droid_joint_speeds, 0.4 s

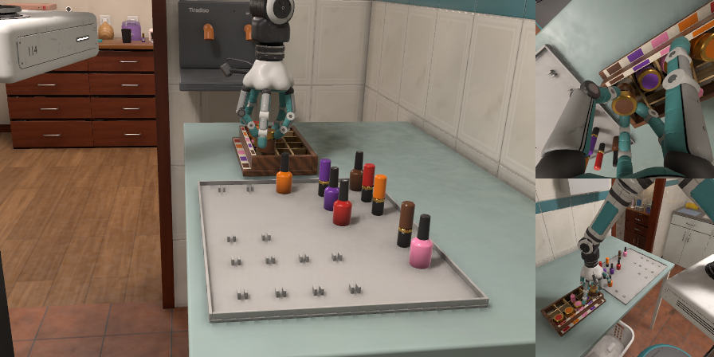R joints -38 44 103 1 33 19, 475 325 93, -1 0 -100, 95 31 -1, 32, tips 0 -24 146, 95 -31 143, 14 19 146, -14 20 147, -89 -29 145. Torso joints 858. Base. Camera 569 -847 394, -7 94 -33, 100 9 3

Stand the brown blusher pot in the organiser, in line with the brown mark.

[-0.01, 0.16, -0.05, -0.03, -0.12, 0.03, 0.89, 0.000, 0.000, 0.000, 0.000, 0.000, 0.000, 0.000, 0.000, 0.000, 0.000, 0.000, 0.000, 0.000, 0.000, 0.000, 0.000, 0.000, 0.000, 0.000]
